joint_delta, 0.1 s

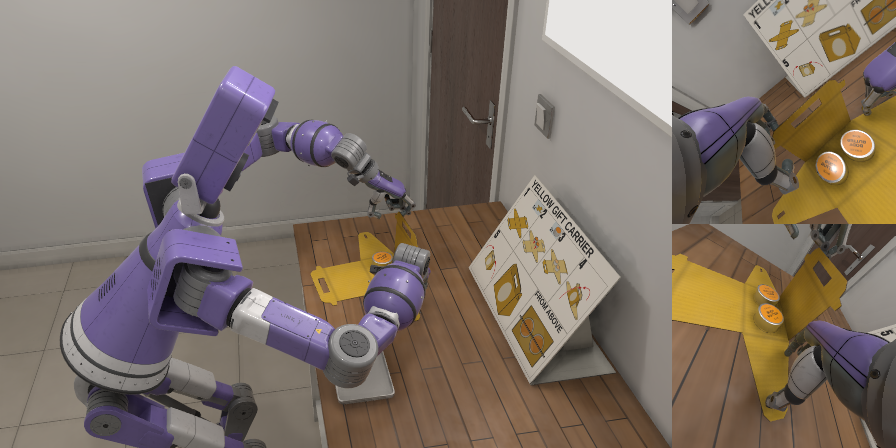R joints 98 38 -67 95 78 -62 -10, 563 -61 16, 0 0 -100, 49 87 0, 47, tips 15 5 125, 15 90 125, 7 44 73, -10 41 65. L joints 127 49 -87 106 67 -71 49, 583 146 127, -1 1 -100, -98 20 2, 30, tips 16 -16 107, 16 -78 107, 6 -44 74, -10 -40 66. Torso joints 334. Base. Camera 93 -1257 1065, 20 82 -54, 96 -26 -4

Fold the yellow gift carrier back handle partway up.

R495501498498499505496503t499498500i500501500m500500500r500500499 L491549508612473480563500t500500500i500500500m500500500r500500500
